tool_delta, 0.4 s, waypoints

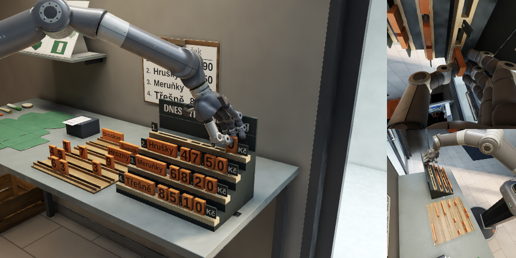R 111 451 1132, 48 88 0, 48 -26 84, 7, tips 0 2 169, 30 39 178, 0 33 179, -30 37 178. Camera 1517, 0 34 94, 100 0 0

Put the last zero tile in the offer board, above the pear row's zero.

R504498508500500500493t500502499i500500501m500496499r500500500
